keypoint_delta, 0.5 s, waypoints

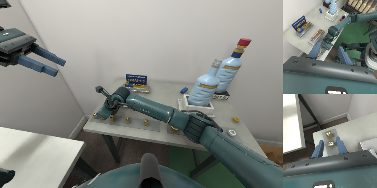R -215 428 341, -65 74 18, 26 0 97, 40. L -256 138 289, 74 65 16, 22 0 -98, 57. Base. Camera 1238, 0 65 76, 100 0 0

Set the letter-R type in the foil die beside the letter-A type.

R497515505501500493496500495 B500500500
